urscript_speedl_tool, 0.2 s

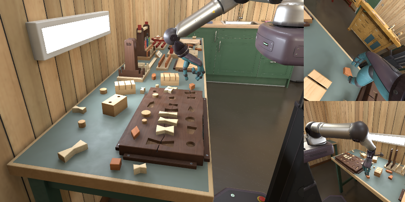R 201 370 1037, 0 100 1, 100 0 10, 38, tips 15 20 124, 24 73 125, 7 74 125, -10 40 66, -21 39 60. Base. Camera 429, 0 43 90, 100 1 0

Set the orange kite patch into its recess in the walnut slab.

speedl(in_tool([0.001, 0.007, 0.074, 0.00, 0.00, 0.00]), a=5)
rq_move(155)
set_thumb([-0.001, 0.006, 0.000])
set_index([0.000, 0.000, 0.000])
set_middle([0.000, 0.000, 0.000])
set_ring([0.000, 0.000, 0.000])
set_little([0.000, 0.000, 0.000])
set_base([0.000, 0.000, 0.00])
